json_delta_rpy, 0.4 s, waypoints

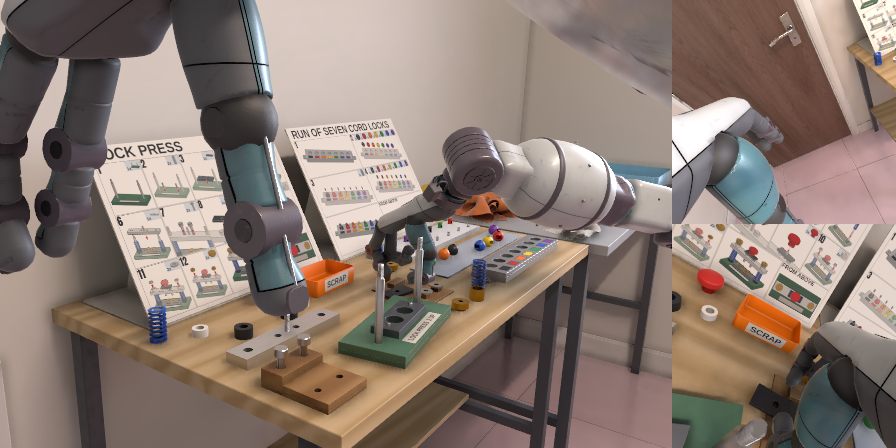R 773 -336 30, 0 0 -100, 95 -30 0, 22, tips 24 28 133, 25 87 135, 8 55 93. L 598 428 307, 0 0 -100, -100 0 0, 119, tips 22 14 152, 30 -130 154, 6 -130 154. Base. Camera 396 625 387, 45 -86 -24, -88 -47 2

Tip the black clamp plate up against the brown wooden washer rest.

{"right": {"position": {"x": 7.5, "y": 7.6, "z": -25.5}, "rotation": {"roll": -0.1, "pitch": 0.0, "yaw": 0.0}, "thumb": {"thumb_x": 0.6, "thumb_y": -0.4, "thumb_z": 0.4}, "index": {"index_x": -0.1, "index_y": -0.1, "index_z": 0.0}, "middle": {"middle_x": -0.7, "middle_y": 0.0, "middle_z": -0.4}}, "left": {"position": {"x": 0.0, "y": 0.2, "z": -0.4}}, "base": {"forward": 0.2, "left": 0.1, "turn_left": 0.0}}
